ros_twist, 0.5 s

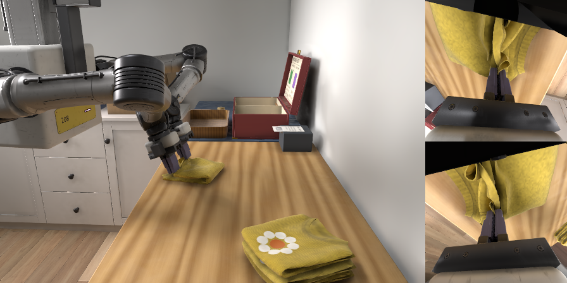R 383 8 39, 37 -5 -93, 92 -12 37, 3. L 392 121 41, 37 -5 -93, -92 12 -37, 3. Base. Camera 681 -900 427, -18 94 -31, 98 18 -1

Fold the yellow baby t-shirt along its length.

right_twist: {linear: {x: -0.010, y: 0.001, z: -0.019}, angular: {x: 0.00, y: 0.00, z: 0.00}}
right_gripper: {position: 0.000}
left_twist: {linear: {x: -0.007, y: 0.002, z: -0.021}, angular: {x: 0.00, y: 0.00, z: 0.00}}
left_gripper: {position: 0.000}
cmd_vel: {linear: {x: 0.000, y: 0.000}, angular: {z: 0.000}}
